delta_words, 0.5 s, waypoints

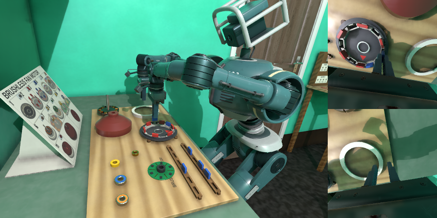R -101 353 1027, 1 100 0, -30 1 95, 28. L -24 358 801, 0 100 0, -31 0 95, 6. Base. Camera 431, 2 38 93, 100 -5 0

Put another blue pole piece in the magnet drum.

R up 1 tipaway 0 L down 6 tipaway 0 close 6 B500500500
